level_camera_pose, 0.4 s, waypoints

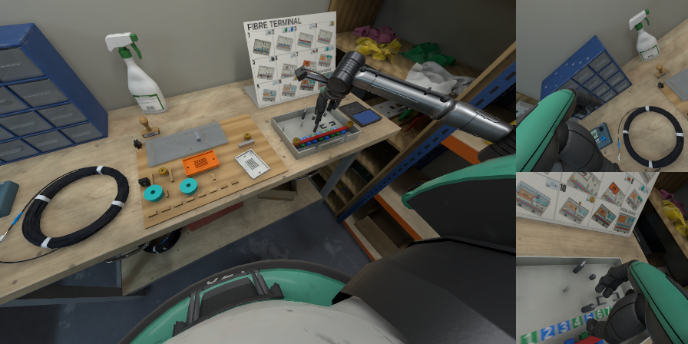R 220 382 512, 0 100 -1, 30 1 95, 40, tips 15 20 125, 23 74 126, 7 74 126, -10 41 66, -22 40 59. L -462 63 133, 1 100 0, 45 0 -89, 96, tips 15 12 123, 21 -106 124, 4 -106 125, -13 -107 122, -28 -104 102. Base. Head -18 52. Camera 1364, 1 82 57, 100 -2 0
R555595378500600499530501595040t500500500i500500500m500500500r500500500l500500500 L384516283501600500545500411096t500500500i500500500m500500500r500500500l500500500 B500500500 E500500

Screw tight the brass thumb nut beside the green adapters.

R549596372499600500484500599040t500499500
